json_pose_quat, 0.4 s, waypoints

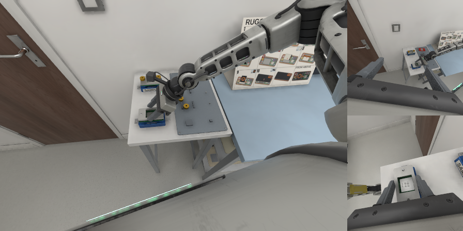R 414 -21 924, 12 64 -76, 98 -20 -1, 55. L 259 258 1410, 71 -40 -58, -55 -83 -10, 110. Base. Head -17 56. Camera 108 -21 1331, 53 -17 -83, -30 -95 0
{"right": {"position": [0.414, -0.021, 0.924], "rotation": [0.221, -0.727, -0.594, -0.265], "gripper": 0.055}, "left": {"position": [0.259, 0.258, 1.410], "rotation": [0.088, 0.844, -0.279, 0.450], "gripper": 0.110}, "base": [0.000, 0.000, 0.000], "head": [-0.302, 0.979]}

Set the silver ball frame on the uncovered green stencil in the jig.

{"right": {"position": [0.414, -0.021, 0.916], "rotation": [0.217, -0.727, -0.594, -0.268], "gripper": 0.045}, "left": {"position": [0.258, 0.258, 1.410]}}
